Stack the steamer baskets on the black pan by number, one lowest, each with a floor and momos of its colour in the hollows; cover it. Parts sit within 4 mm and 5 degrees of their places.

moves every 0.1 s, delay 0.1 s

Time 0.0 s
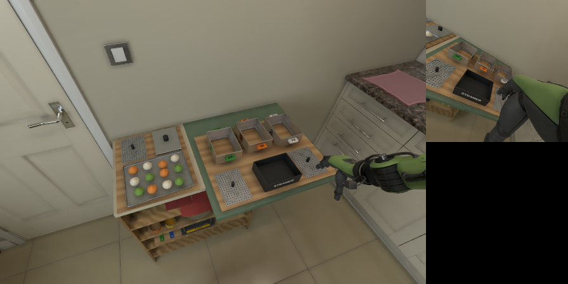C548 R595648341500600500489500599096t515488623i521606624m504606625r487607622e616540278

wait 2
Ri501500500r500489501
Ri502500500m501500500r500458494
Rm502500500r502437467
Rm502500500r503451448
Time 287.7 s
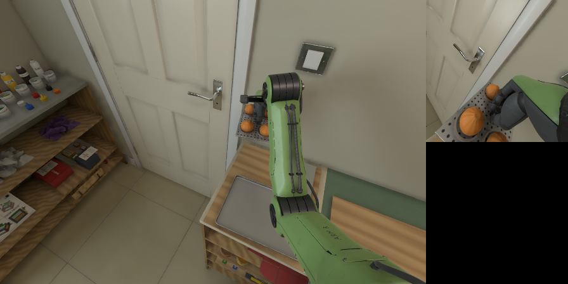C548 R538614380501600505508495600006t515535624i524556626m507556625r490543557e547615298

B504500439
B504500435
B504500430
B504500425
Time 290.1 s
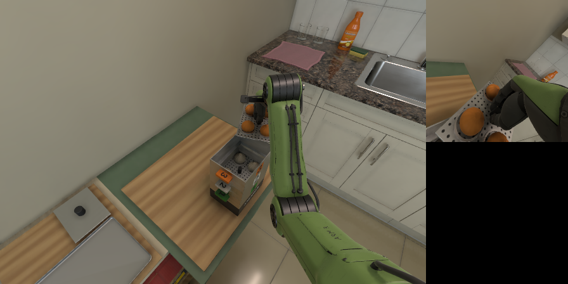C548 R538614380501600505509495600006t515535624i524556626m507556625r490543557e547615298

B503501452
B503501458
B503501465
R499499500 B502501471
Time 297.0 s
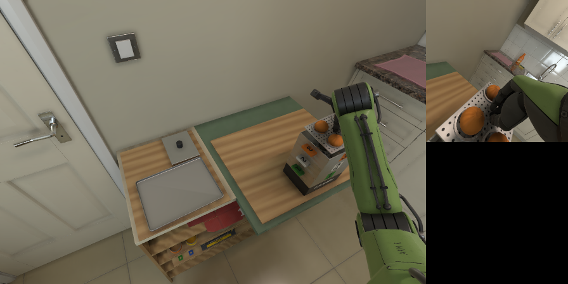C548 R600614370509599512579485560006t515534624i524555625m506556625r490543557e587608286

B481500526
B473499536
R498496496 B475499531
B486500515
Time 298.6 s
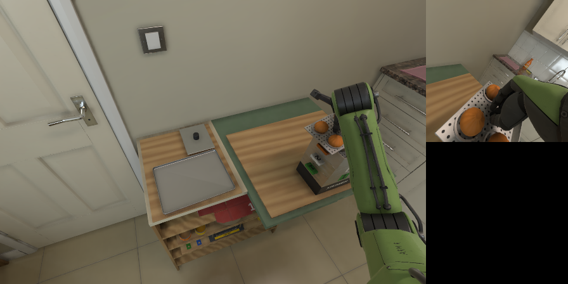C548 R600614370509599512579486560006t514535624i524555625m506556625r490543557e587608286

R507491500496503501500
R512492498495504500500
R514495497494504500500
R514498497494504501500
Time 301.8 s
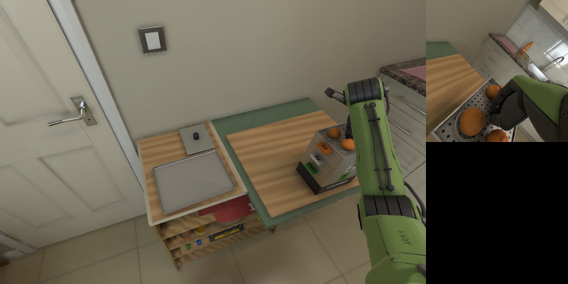C548 R614623369504600492587501550006t515535624i524556626m506556626r490543557e587603291

hold
hold
R499502499502500499500
R498505499504500499500
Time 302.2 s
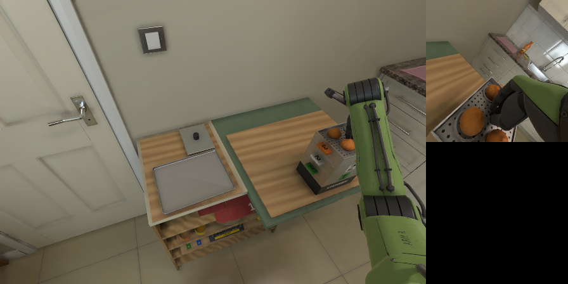C548 R614623369504600492587500550006t515535624i524556626m506556626r490543557e588603291

R498506498504500498500
R498506498504500498500
R498507499504500499500
R499508499504500499500
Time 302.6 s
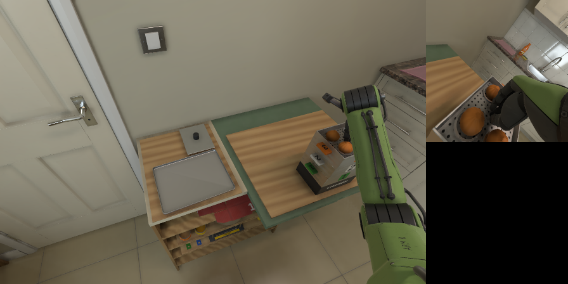C548 R613626368506600498587495550006t515535624i524556626m506556626r490543557e588606287

R499507500
R500507499
R500507500
R499507500500501501500
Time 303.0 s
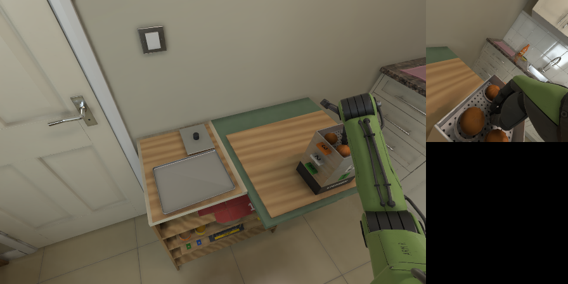C548 R614629368507600501586493550006t515535624i524556626m506556626r490543557e589608285

R499506500t502507498i499495498m500498499
R499505500
R500504500
R500504500
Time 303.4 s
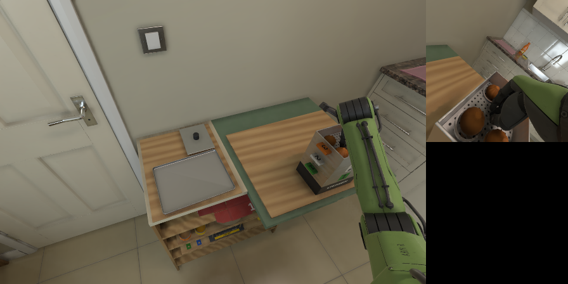C548 R613632368506600501587494549006t515535624i524555626m506556626r490543557e588608284

hold
hold
hold
R499499500t501503499i499497499m500499500
Rt499500500i500499500m500499500
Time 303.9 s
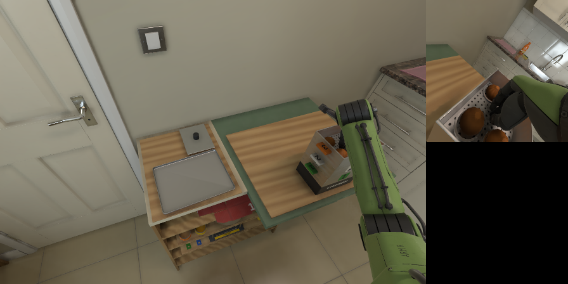C548 R613633368506600501587494549007t515534624i524556626m506556626r490543557e588609284

Rt500499500i500502500m500502500
Rt500497500i500503500m500503500
Rt500496500i500504500m500504500
Rt500496500i500506500m500506500r500499502
Rt500499500r500499505
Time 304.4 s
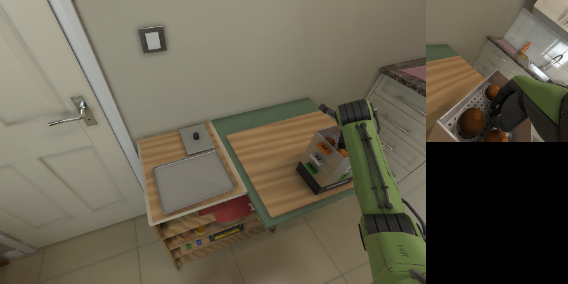C548 R613633369506600501587494549015t515530624i524561626m506561626r490542557e588609284

Ri499503500r500498506
Rr500499505
Rr500499504
R500498500
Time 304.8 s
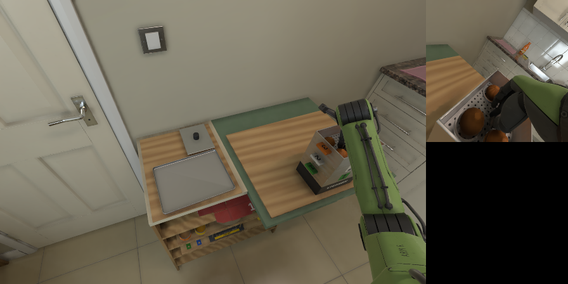C548 R613633368506600501587494549018t515530624i523563626m506564626r490540565e588609284

R500493500
R500485500500501500500r500500501
R499476500500502500500
R499469500
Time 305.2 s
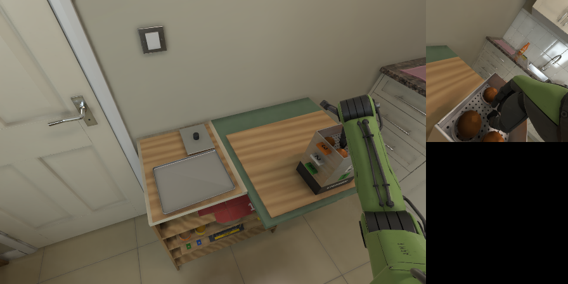C548 R613626369506600501588494548018t515530624i523563626m506564626r490540566e589607286

R500465500500501500500
R500470499500501500500
R500478499500501500500
R500488499
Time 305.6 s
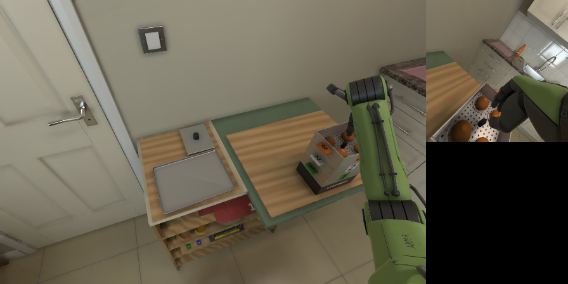C548 R613615368506600501588494547018t515530624i523563626m506564626r490540566e589602290

R500495500
hold
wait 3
R500501500
hold
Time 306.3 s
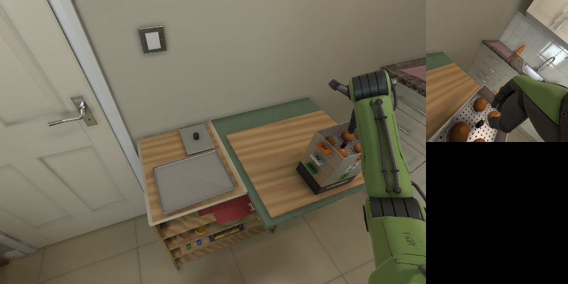C548 R613614368506600501588494547018t515530624i523563626m506564626r490540566e590602290

hold
R500500500
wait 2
B503500505
B513500519
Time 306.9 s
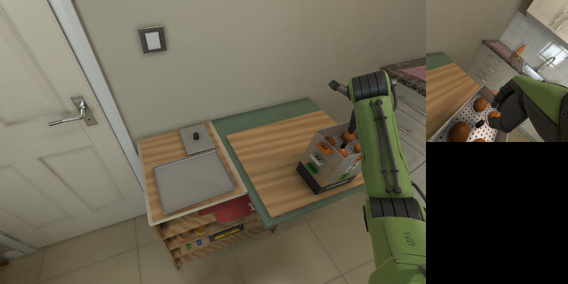C548 R613614369506600501588494546018t515530624i523563626m506564626r490540566e590602290

B526501537
R497502505m501500499 B538502551
B543502557
R498501503 B542502556
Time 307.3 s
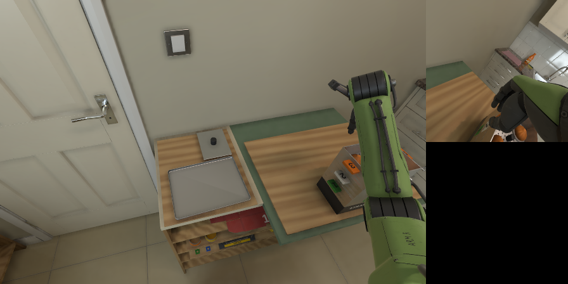C548 R613615369506600501588494547018t515530624i523563626m507564625r490540566e589602290

B534501547
B523500532
hold
R502498496
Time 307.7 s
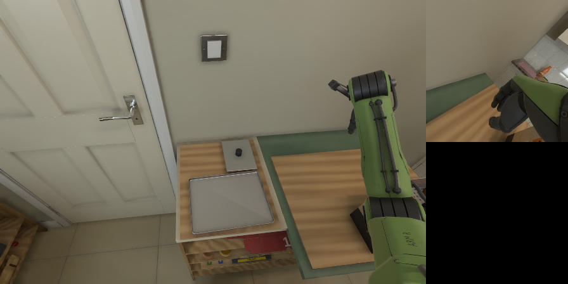C548 R614615368506600500588494547018t515530624i523563626m507564625r490540566e590602289

hold
hold
hold
hold
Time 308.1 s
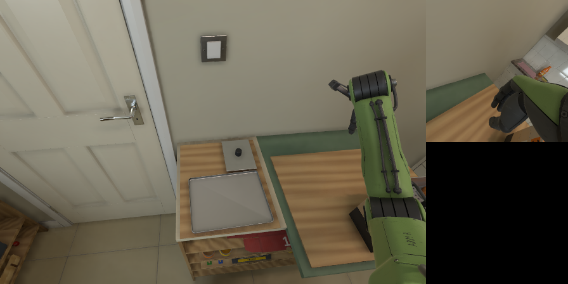C548 R614614368506600501588494546018t515530624i523563626m507564625r490540566e590602290

hold
hold
hold
hold
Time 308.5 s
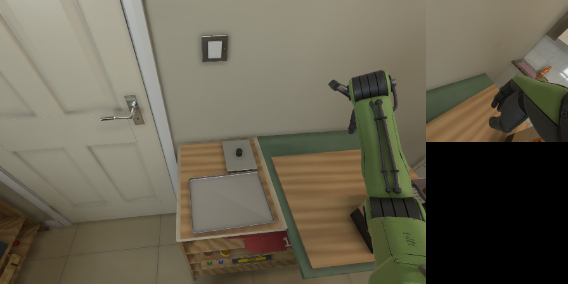C548 R613614368506600501588494546018t515530624i523563626m507564625r490540566e589602291

R499501501t500499500
R495503502500498500500t500492500i500507499m500507500
R489506503500495500500
R478512506499491500500t500495500i500506500
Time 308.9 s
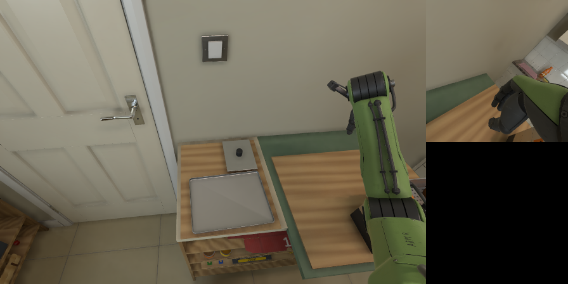C548 R611616369506600501587494549029t515525624i523569625m507569625r490540566e588603290

R469519510499487501500
R461524512499484501500
R458525513500482501500
R457526514500481501500
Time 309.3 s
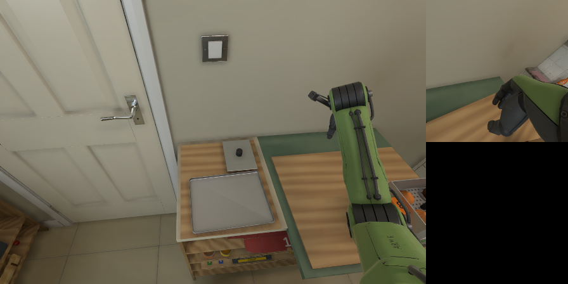C548 R597625374505600501574496567033t515523624i523571625m507571625r490540566e581610290

R456526514499481501500
R455527515499482502500
R455527515500482501500
R455528514500482501500
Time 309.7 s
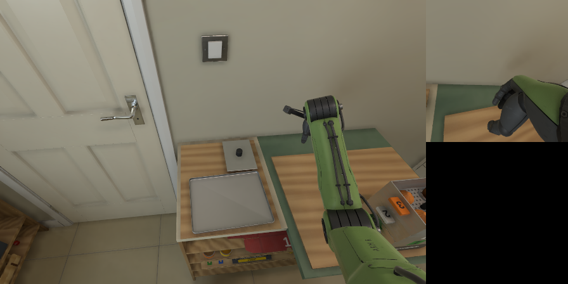C548 R577637380503600501551498586033t515523624i523571625m507571625r490540566e570616290

R455527514500482501500
R455527514499483501500
R455527515500484501500
R454527515500484501500
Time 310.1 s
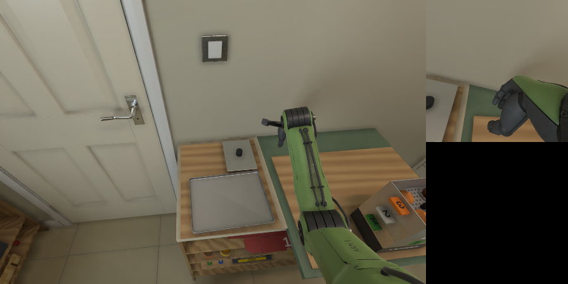C548 R560647386502600501531499595033t515523624i523571626m507571625r490540566e558619291

R454527514500485501500
R455527514499486501500
R456527514499486501500
R458525513500487500500
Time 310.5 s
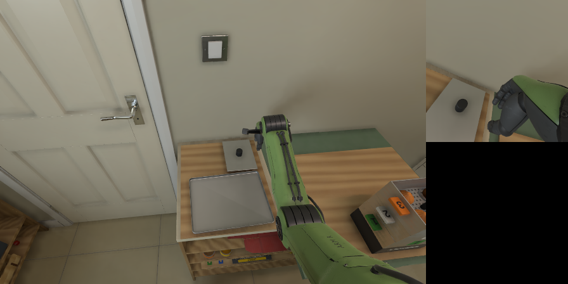C548 R542659392501600499510501600033t515523624i523571625m507571625r490540566e546618295

R462522512501489500500
R473515508501492500500
R483509505500496500500
R492504502500498500500
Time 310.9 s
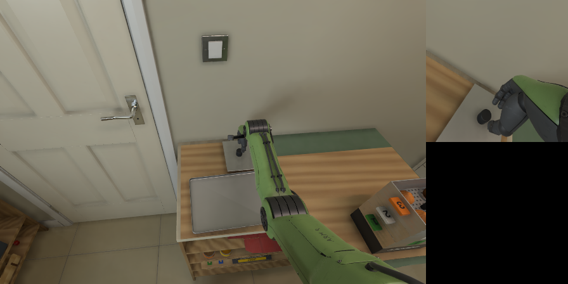C548 R530666395501600500497500600033t515523624i523571625m507571625r490540566e540615298

hold
hold
hold
R500506500
R500512500
